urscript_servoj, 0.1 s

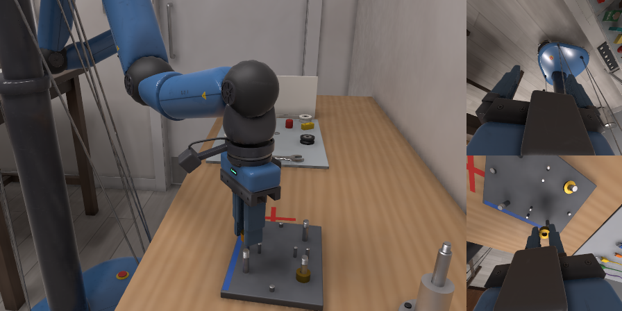R joints 82 22 83 0 -105 -82, 147 -697 80, 0 0 -100, 0 -100 0, 21. L joints 10 -24 134 0 -111 -10, 276 250 87, 0 0 -100, 0 -100 0, 94. Torso joints 777. Base. Camera -118 -1153 427, 43 82 -38, 89 -47 0
servoj([1.4319, 0.3831, 1.4473, 0.0002, -1.8322, -1.4323]) # right
rq_move(199) # right
servoj([0.1738, -0.4113, 2.3413, 0.0005, -1.9302, -0.1736]) # left
rq_move(0) # left
set_torso([0.777])
set_base([0.000, 0.000, 0.0000])

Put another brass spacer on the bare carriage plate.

servoj([1.4457, 0.3971, 1.4123, -0.0020, -1.8087, -1.4462]) # right
rq_move(255) # right
set_base([0.000, 0.000, -0.0001])
